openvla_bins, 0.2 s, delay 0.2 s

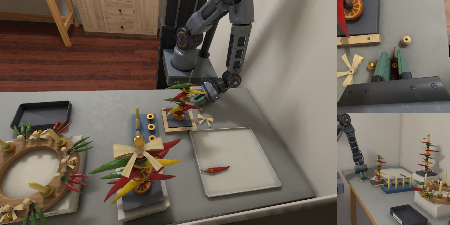R 151 -62 794, -77 52 38, -25 -78 57, 18. Base. Camera 1392, 13 -61 -78

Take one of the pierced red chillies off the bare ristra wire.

128 128 128 128 128 128 87 128 128 128
